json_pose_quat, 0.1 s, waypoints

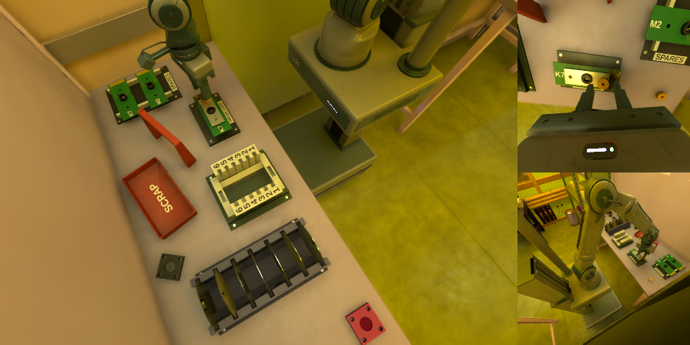R 487 -35 937, 0 0 -100, 21 -98 0, 36. Base. Camera 546 428 1440, -15 -35 -93, -88 47 -4
{"arm": {"position": [0.487, -0.035, 0.937], "rotation": [0.001, 0.994, 0.107, -0.001], "gripper": 0.036}, "base": [0.000, 0.000, 0.000]}

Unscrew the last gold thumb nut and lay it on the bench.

{"arm": {"position": [0.487, -0.034, 0.932], "rotation": [0.001, 0.991, 0.133, -0.001], "gripper": 0.033}}
